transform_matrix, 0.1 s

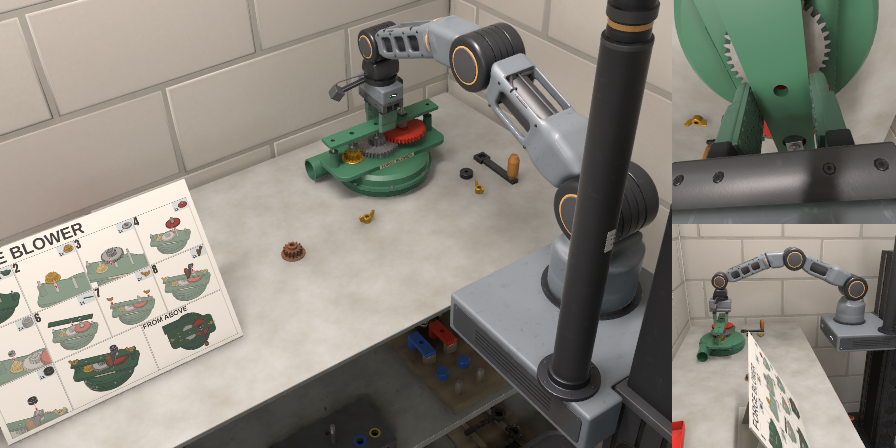R 683 -5 140, 6 -1 -100, 100 -1 6, 40. Base. Camera -552 787 1015, 69 -37 -62, -52 -85 -7
matrix: 0.007 0.998 0.059 0.683 1.000 -0.007 -0.006 -0.005 -0.005 0.059 -0.998 0.140; gripper: 0.040
base: 0.000 0.000 0.000

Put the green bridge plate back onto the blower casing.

matrix: 0.009 1.000 0.015 0.684 1.000 -0.009 -0.006 -0.004 -0.006 0.015 -1.000 0.139; gripper: 0.000
